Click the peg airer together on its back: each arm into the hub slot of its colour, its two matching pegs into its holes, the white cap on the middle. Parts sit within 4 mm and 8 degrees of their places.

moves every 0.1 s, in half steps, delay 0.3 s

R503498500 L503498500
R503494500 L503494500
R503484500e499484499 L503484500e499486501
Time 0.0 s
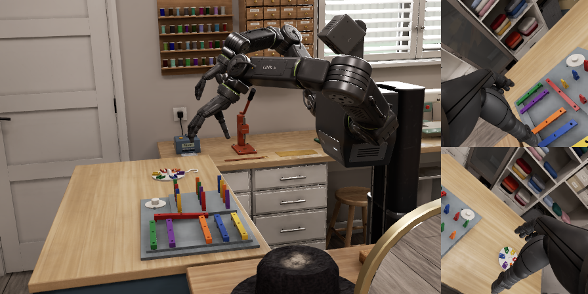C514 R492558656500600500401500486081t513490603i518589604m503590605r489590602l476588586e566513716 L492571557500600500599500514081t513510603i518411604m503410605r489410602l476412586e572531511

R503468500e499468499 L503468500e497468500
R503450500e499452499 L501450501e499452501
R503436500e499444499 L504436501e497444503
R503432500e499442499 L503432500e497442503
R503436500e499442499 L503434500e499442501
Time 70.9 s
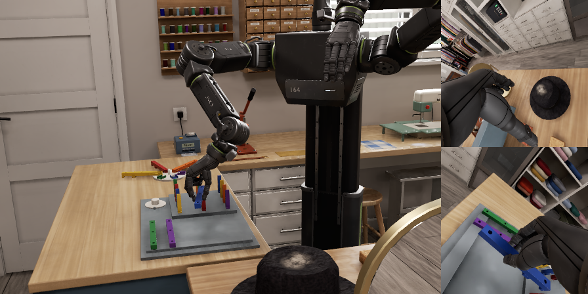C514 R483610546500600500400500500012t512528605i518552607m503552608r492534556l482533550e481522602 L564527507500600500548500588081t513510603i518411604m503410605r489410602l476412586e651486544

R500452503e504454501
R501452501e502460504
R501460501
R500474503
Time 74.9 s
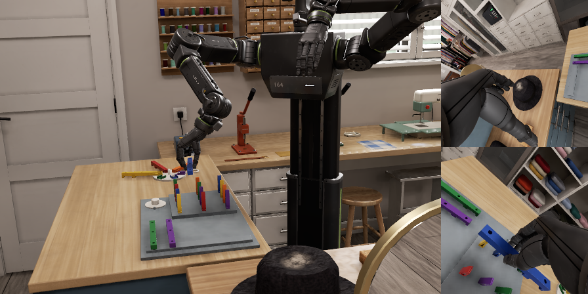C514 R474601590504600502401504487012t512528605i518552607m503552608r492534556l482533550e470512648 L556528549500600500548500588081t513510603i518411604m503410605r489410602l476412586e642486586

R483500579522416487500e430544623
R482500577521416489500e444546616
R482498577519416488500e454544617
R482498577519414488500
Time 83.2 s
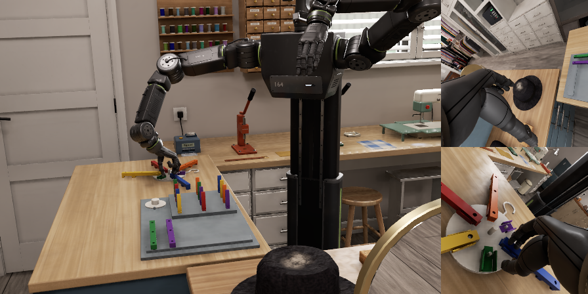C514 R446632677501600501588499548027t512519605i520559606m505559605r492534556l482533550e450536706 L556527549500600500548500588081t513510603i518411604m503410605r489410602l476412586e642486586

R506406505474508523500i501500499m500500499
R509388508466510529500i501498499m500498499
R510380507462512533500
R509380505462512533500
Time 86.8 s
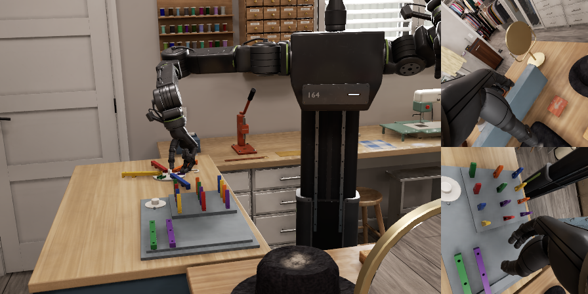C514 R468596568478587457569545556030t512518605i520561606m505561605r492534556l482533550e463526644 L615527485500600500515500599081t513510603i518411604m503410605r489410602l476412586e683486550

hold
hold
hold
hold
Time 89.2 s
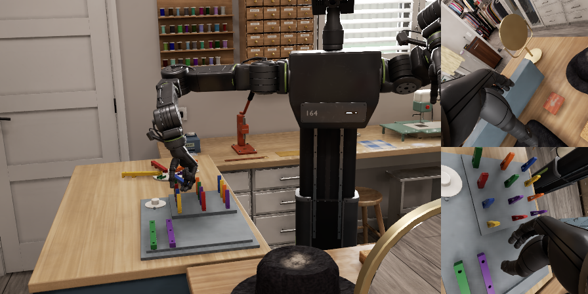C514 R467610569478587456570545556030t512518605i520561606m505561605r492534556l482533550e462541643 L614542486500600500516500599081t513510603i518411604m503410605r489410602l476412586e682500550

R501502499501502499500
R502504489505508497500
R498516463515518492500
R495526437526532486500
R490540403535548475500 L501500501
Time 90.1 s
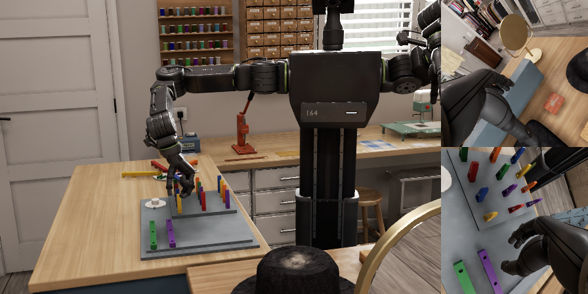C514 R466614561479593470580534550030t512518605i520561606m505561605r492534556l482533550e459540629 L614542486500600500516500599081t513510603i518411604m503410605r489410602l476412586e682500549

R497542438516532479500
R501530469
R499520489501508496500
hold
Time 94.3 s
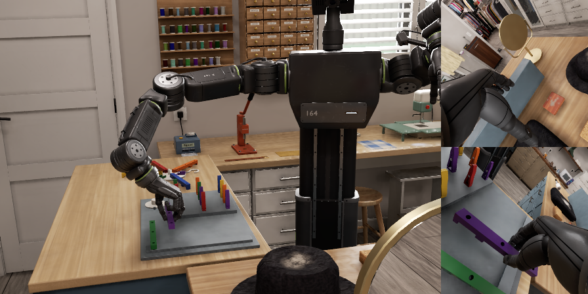C514 R463618538499600500598501518012t513528605i519552607m503552607r492534556l482533550e461542594 L614542486500600500516500599081t513510603i518411604m503410605r489410602l476412586e683500550

hold
hold
hold
B499500500
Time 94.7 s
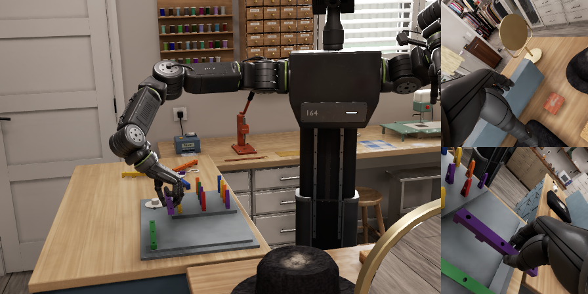C514 R463610538499600500598501517012t513528605i519552607m503552607r492534556l482533550e461535595 L614542486500600500516500599081t513510603i518411604m503410605r489410602l476412586e682500550

B493497496
B481492489
R500498506 B466487481
R496496513499500499500 B454483474
B445480470
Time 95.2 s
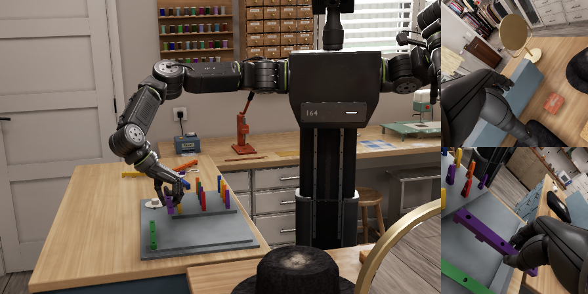C514 R463610539499600500599501517012t513528605i519552607m503552607r492534556l482533550e461535596 L613542486500600500516500599081t513510603i518411604m503410605r489410602l476412586e682500550

B441478468
B442479468
B447481470
B456484475
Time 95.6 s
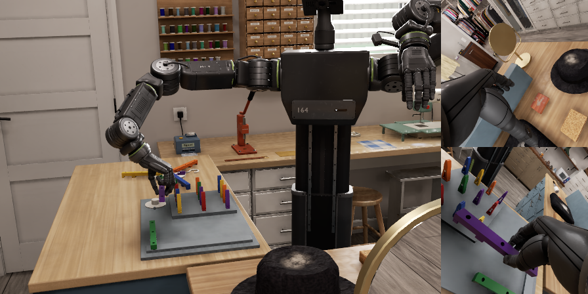C514 R454610566499600500599501511012t513528605i519552607m503552607r492534556l482533550e455535624 L600542503500600500522500597081t513510603i518411604m503410605r489410602l476412586e674500563

B468487482
B482493490
hold
hold
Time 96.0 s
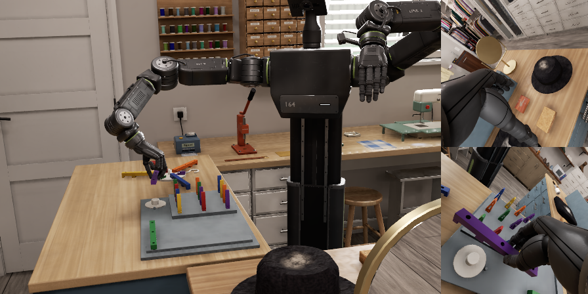C514 R445610601500600500600500502012t513528605i519552607m503552607r492534556l482533550e452535656 L585541527500600500531500595081t513510603i518411604m503410605r489410602l476412586e663500578

hold
hold
hold
hold
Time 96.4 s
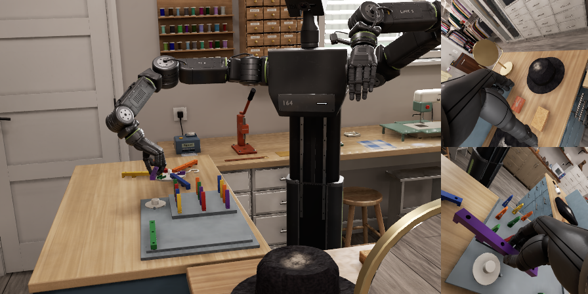C514 R444610608499600500600501500012t513528605i519552607m503552607r492534556l482533550e451535663 L583542531500600500532500595081t513510603i518411604m503410605r489410602l476412586e662500582

hold
hold
hold
hold
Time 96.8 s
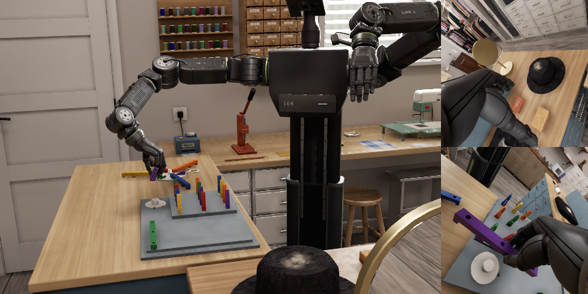C514 R444610608500600500600500500012t513528605i519552607m503552607r492534556l482533550e451535664 L583541531500600500532500595081t513510603i518411604m503410605r489410602l476412586e662500582

hold
hold
R503498508500502500500
R505498515500508500500
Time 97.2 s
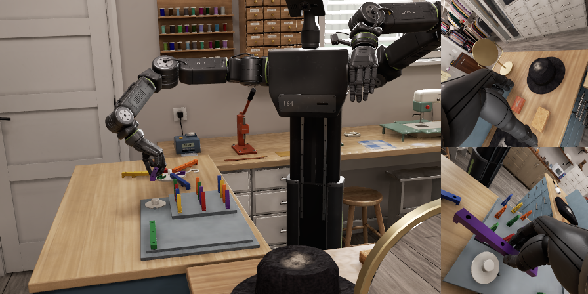C514 R444610607499600500600501501012t513528605i519552607m503552607r492534556l482533550e451535663 L583542530500600500532500595081t513510603i518411604m503410605r489410602l476412586e662500582

R512498538500520500500e493510558
R519498563500536500500e494520605
R529498599500554500500
R537498630499570499500e527544704
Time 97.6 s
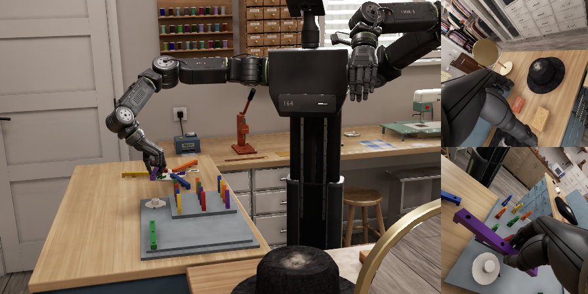C514 R444610608500600500600500499012t513528605i519552607m503552607r492534556l482533550e451535664 L583542531500600500532500595081t513510603i518411604m503410605r489410602l476412586e662500582

R542496651499582499500e556544728
R547496660500590497500e589540727
R546496665500594497500
R546496665500594497500
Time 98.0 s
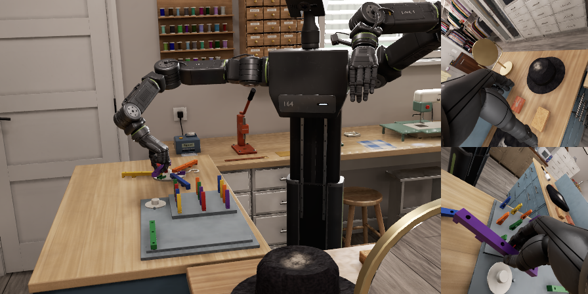C514 R447610621499600501597501475012t513528605i519552607m503552607r492534556l482533550e452539687 L583542530500600500532500595081t513510603i518411604m503410605r489410602l476412586e662500582

R547502666500594497500
R547512666500592497500
R547532663499592499500e668444618
R545550659499588499500e647424581
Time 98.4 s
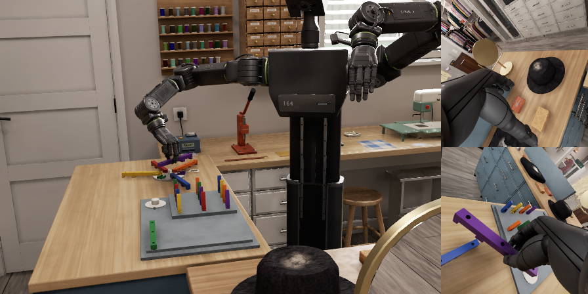C514 R456610649500600499568499427012t513528605i519552607m503552607r492534556l482533550e475545729 L583542531500600500532500595081t513510603i518411604m503410605r489410602l476412586e662500581

R540566641500580500500e600410544
R532576620501566499500e553426518
R522576587503548500500e514456502
R513570557503530500500e500492500
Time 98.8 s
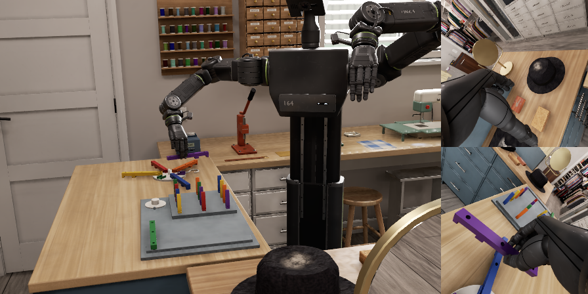C514 R462614671501600498530498405012t513528605i519552607m503552607r492534556l482533550e496539743 L583542531500600500532500595081t513510603i518411604m503410605r489410602l476412586e661500581

R507552531e499512501
R504532514e499516501
Re497506500
hold
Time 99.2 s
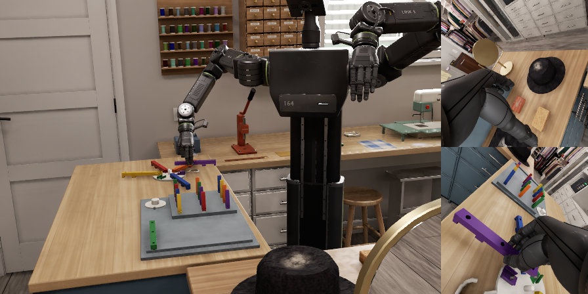C514 R467626687501600498499498400012t513528605i519552607m503552607r492534556l482533550e503530746 L583542531500600500532500595081t513510603i518411604m503410605r489410602l476412586e661500581

hold
R501500501500500500500
hold
hold
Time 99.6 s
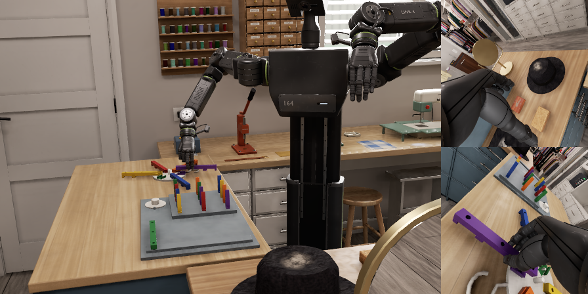C514 R467630689501600498497498400012t513528605i519552607m503552607r492534556l482533550e502532746 L583542531500600500532500595081t513510603i518411604m503410605r489410602l476412586e661500581

R500504500
R501510499500502500500
R501516499
R501518499
R501518501
R501518501
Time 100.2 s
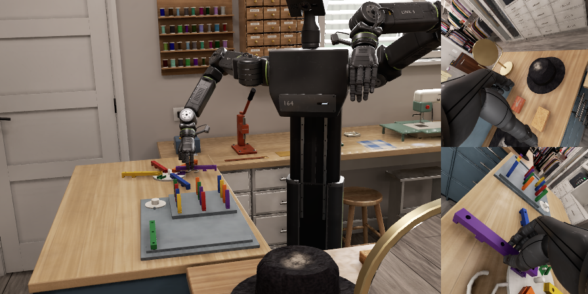C514 R467631689501600498496498400012t513528605i519552607m503552607r492534556l482533550e502533746 L583542531500600500532500595081t513510603i518411604m503410605r489410602l476412586e661500581

hold
hold
hold
hold
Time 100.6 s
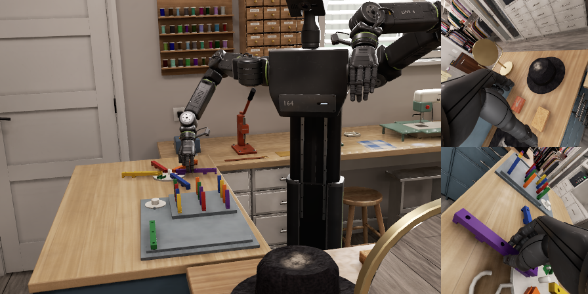C514 R467634689501600498496498400012t513528605i519552607m503552607r492534556l482533550e501536746 L583542531500600500532500595081t513510603i518411604m503410605r489410602l476412586e661500581

R501500501t499503500i500496499m500496499
Rt500501500i500499500m500499500
Rt500500499i500501500m500501500
R501494501t500500499i500502500m500502500
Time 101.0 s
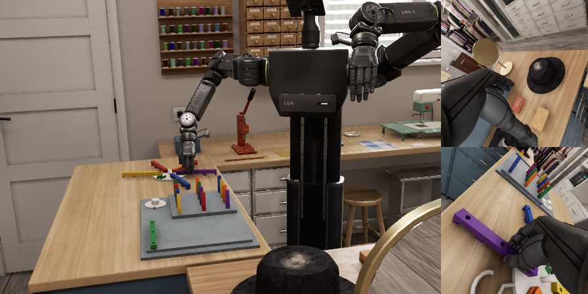C514 R467635689501600498496499400012t512527605i519552607m503552607r492534556l482533550e501536745 L583542531500600500532500595081t513510603i518411604m503410605r489410602l476412586e661500581

R497484503t500499500i499502500m500502500
R490474505t500498500i499503500m500502500
R474472514501498501500t500495500i500506499m500505499
R459478522t500494499i501507499m501506498
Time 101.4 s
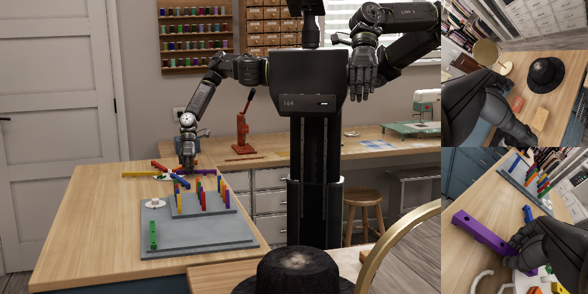C514 R467635689501600498496499400015t512526605i519553607m503554607r492534556l482533550e501536745 L583542531500600500532500595081t513510603i518411604m503410605r489410602l476412586e661500581

R448488526501498501500i501504499m501504498
R448496526501498501500m501502499e486508495
R461506519i501500500m501500500e484514494
R479512511e484512494
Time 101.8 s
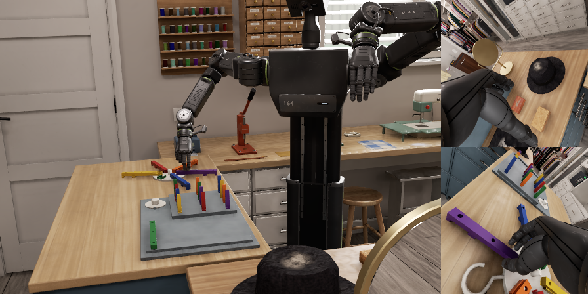C514 R461631692500600499497499400027t512520604i519560606m504560606r492534556l482533550e501535745 L583542531500600500532500595081t513510603i518411604m503410605r489410602l476412586e661500581

R493520505i501499500
R500524503
R502526504
R502530507
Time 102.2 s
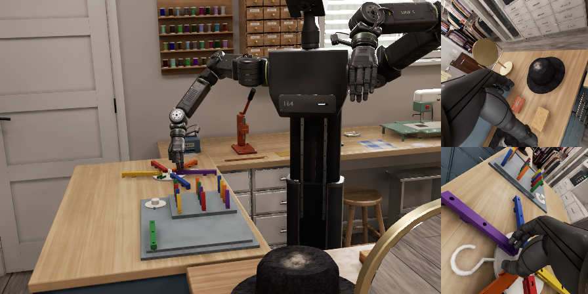C514 R456632694500600500497500400028t512519604i520560606m505560605r492534556l482533550e499536745 L583542531500600500532500595081t513510603i518411604m503410605r489410602l476412586e661501581

hold
Ri501501501m501502501
R500518508i501502501m501503501
R500510506i501502502m501503502
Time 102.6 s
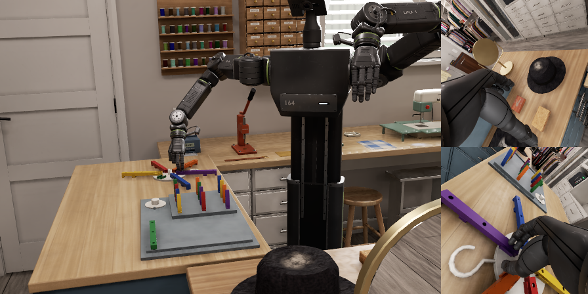C514 R457633693500600498497498400026t512519604i519558604m505557604r492534556l482533550e499538745 L584542530500600500532500595081t513510603i518411604m503410605r489410602l476412586e661500581

R500508506i501502502m501504502
hold
hold
hold
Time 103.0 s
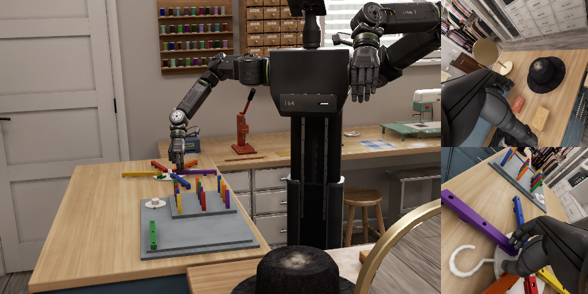C514 R456632694500600498497498400027t512519604i520559605m505558605r492534556l482533550e499538745 L584542531500600500532500595081t513510603i518411604m503410605r489410602l476412586e661500581

Ri500501501
hold
R502506504t500499500i500503501m500504501
R502500504i500504501m500505501
R500480503500498497500
R499448504497498492500
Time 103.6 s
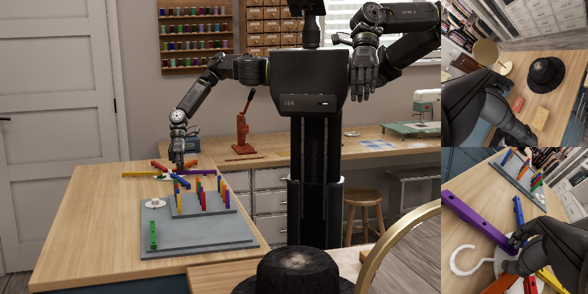C514 R456632694500600499497499400028t512519604i520559606m506559605r492534556l482533550e499538745 L583542531500600500532500595081t513510603i518411604m503410605r489410602l476412586e661500581

R496412504491496486500i500500499m500499499
R497386506486496480500i500498499m500497499e514450502
R495370506483494477500e508440497
R495364506482494473500e498434490
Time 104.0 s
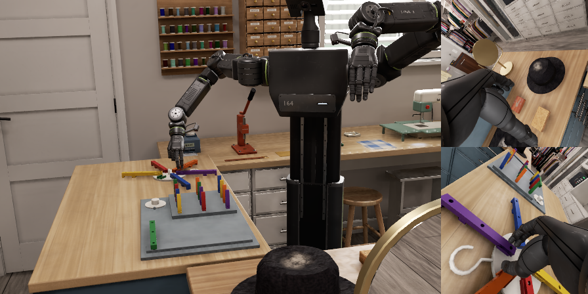C514 R456628694502600498498498400032t512518604i520563607m506564606r492534556l482533550e500536745 L583542531500600500532500595081t513510603i518411604m503410605r489410602l476412586e661500581

R492368506482494473500e498432487
R492376506483494474500e491440484
R495398506485494478500e494452486
R497428503489496485500e494468489
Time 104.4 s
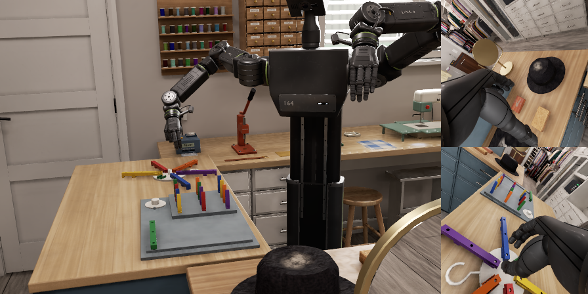C514 R456608695515598490500490401030t512518604i520561606m506561605r492534556l482533550e502527745 L583542531500600500532500595081t513510603i518411604m503410605r489410602l476412586e661500581

R500458503492498490500e495482493
hold
hold
hold
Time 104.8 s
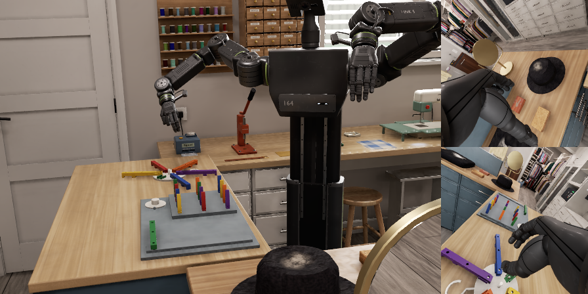C514 R455593695526595483501482402030t512518604i520561606m506561605r492534556l482533550e501518743 L583542531500600500532500595081t513510603i518411604m503410605r489410602l476412586e661500581

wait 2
R503500500503500500500
R501506496508496497500e488502495
R498512487518492492500e474506490
R492520479529488489500e457510483
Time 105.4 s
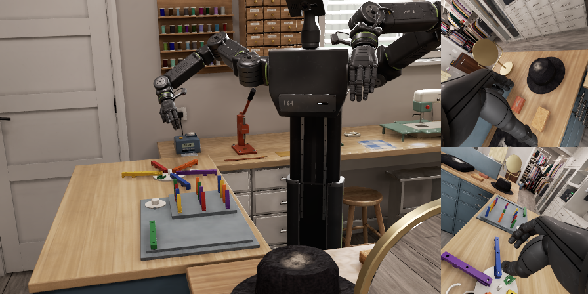C514 R455591695527595482501481402030t512518604i520561606m506561605r492534556l482533550e500517742 L583542531500600500532500595081t513510603i518411604m503410605r489410602l476412586e661500581

R484528470542486486500e439516475
R474534463555486490500e424520464
R462538452565488496500e415520454
R447538439573490506500e403528440
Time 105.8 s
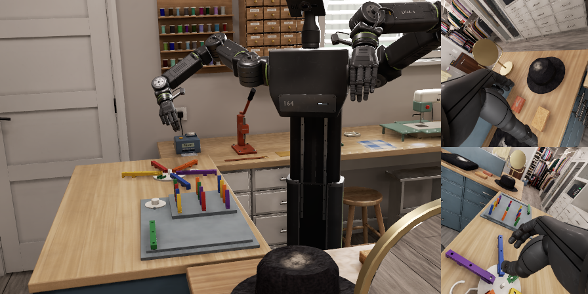C514 R454594694532594493505491401030t512518604i520561606m506561605r492534556l482533550e495518740 L583542531500600500532500595081t513510603i518411604m503410605r489410602l476412586e661500581

R429538420576496520500e395532425
R412532394574504537500e393540412
R398526363564516557500e394542397
R393516326546526571500e397550381
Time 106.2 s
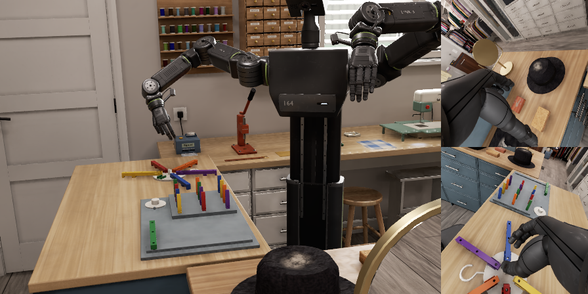C514 R448600687534589528512526404030t512518604i520561606m506561605r492534556l482533550e480523732 L583542531500600500532500595081t513510603i518411604m503410605r489410602l476412586e661500581

R398506285523538579500
R415500244494550578500
R442494211468558571500
R475488190445562558500
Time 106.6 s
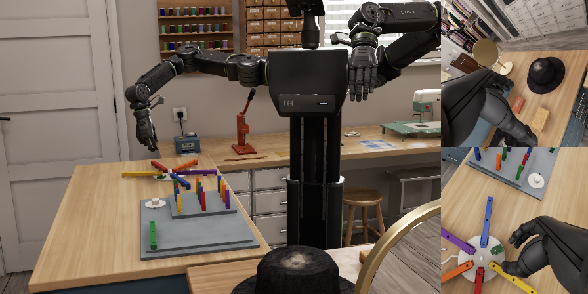C514 R433604671518581556497557418030t512518604i520561606m506561605r492534556l482533550e467528719 L583542531500600500532500595081t513510603i518411604m503410605r489410602l476412586e661500581

R508478182429562544500
R542472186416560527500
R572468202411558509500
R596466226410554495500e517570340
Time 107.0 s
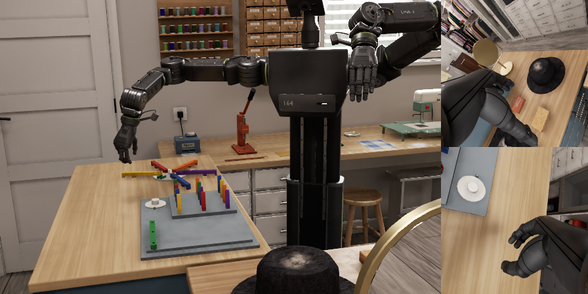C514 R420604628500588548453542422030t512518604i520561606m506561605r492534556l482533550e454538695 L583542531500600500532500595081t513510603i518411604m503410605r489410602l476412586e662500581

R609464256414548482500
R610466290421542475500
R607466324432536471500
R597468359442528472500
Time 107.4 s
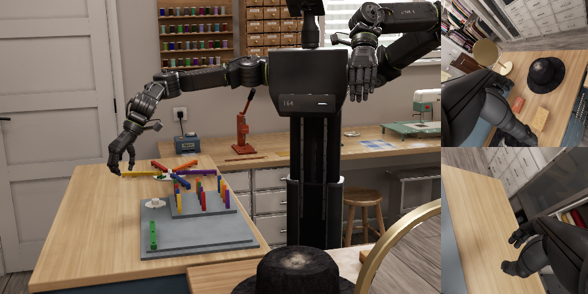C514 R429599573500600500424500435030t512518604i520561606m506561605r492534556l482533550e453551662 L583542531500600500532500595081t513510603i518411604m503410605r489410602l476412586e662500582

R581472392453522474500
R562478424465516479500
R540486455478510486500
R522492479
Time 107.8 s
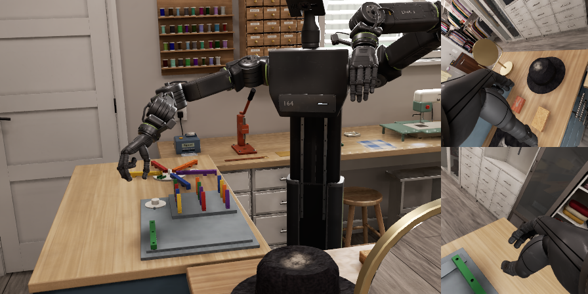C514 R443594545509594466413491452030t512518604i520561606m506561605r492534556l482533550e457557648 L583542531500600500532500595081t513510603i518411604m503410605r489410602l476412586e662500582

hold
hold
hold
R501502501
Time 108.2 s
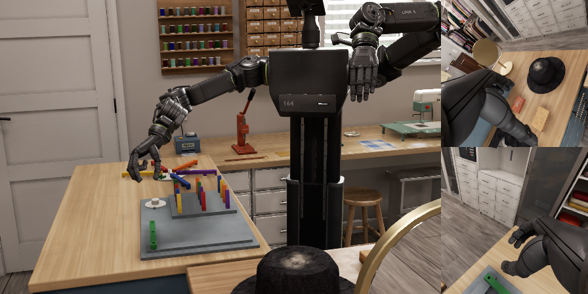C514 R451592535515586451409493460030t512518604i520561606m506561605r492534556l482533550e461560642 L583542531500600500532500595081t513510603i518411604m503410605r489410602l476412586e662500582

R501510501501502501500
R501528501507506504500
R503546503513512504500
R504566501520516505500
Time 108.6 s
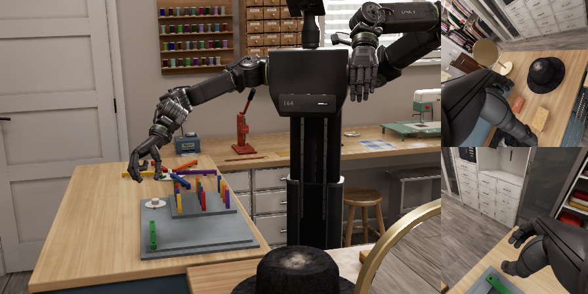C514 R451592534515586451409493460030t512518604i520561606m506561605r492534556l482533550e461561642 L583542531500600500532500595081t513510603i518411604m503410605r489410602l476412586e662500582

R506580500526520504500
R504588498531524504500
R504590498531524504500
R503592500531524504500e557514433
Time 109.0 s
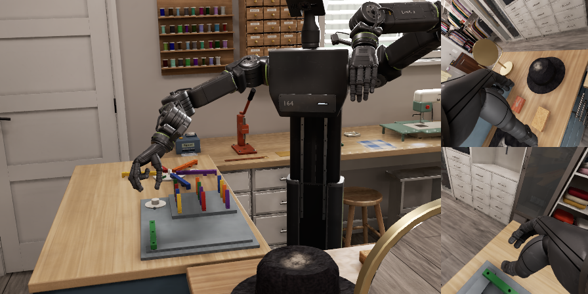C514 R452601534510590458406494466030t512518604i520561606m506561605r492534556l482533550e464563637 L583542531500600500532500595081t513510603i518411604m503410605r489410602l476412586e662500582

R504590501527520503500
R501584501520516502500
R501572501516512501500
R501552501
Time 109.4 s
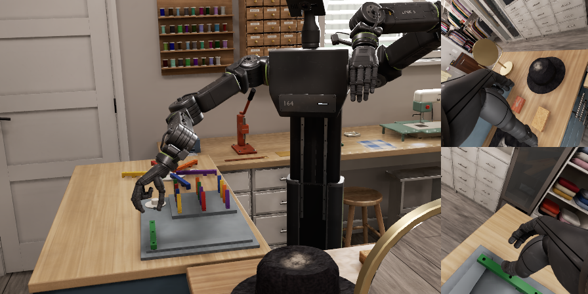C514 R452617534504596473402498478030t512518604i520561606m506561605r492534556l482533550e472566628 L583542531500600500532500595081t513510603i518411604m503410605r489410602l476412586e662500582

R503532503
R502516504
hold
hold
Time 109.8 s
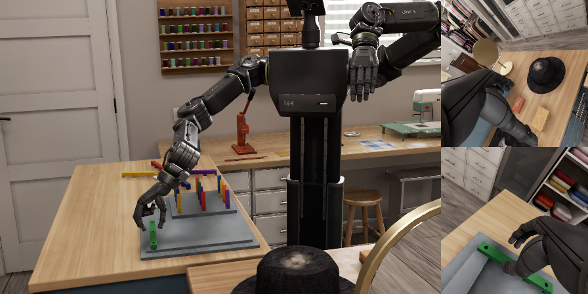C514 R452626534503598480402499483030t512518604i520561606m506561605r492534556l482533550e478568623 L583542531500600500532500595081t513510603i518411604m503410605r489410602l476412586e662500582

hold
hold
hold
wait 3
R500508503
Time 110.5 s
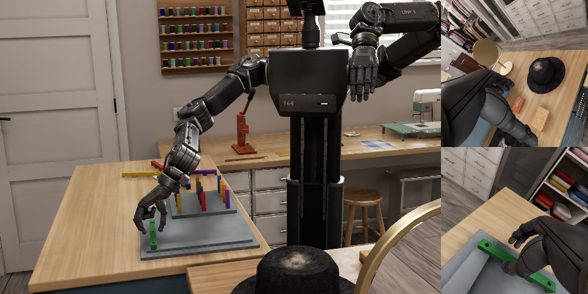C514 R452628534503598480401499483030t512518604i520561606m506561605r492534556l482533550e479569622 L583542531500600500532500595081t513510603i518411604m503410605r489410602l476412586e662500582

R502518504
R502524504
R502524504
R500520503
R500516503
hold
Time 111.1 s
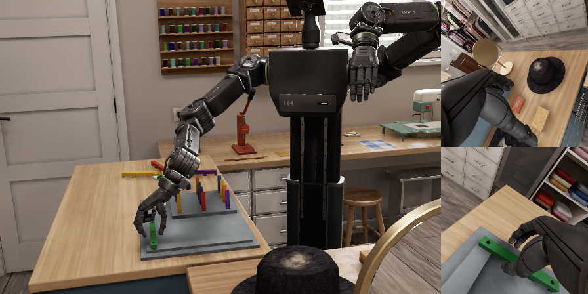C514 R452631534503598480401499483030t512518604i520561606m506561605r492534556l482533550e480570622 L583542531500600500532500595081t513510603i518411604m503410605r489410602l476412586e662500582

hold
R502500504
hold
hold
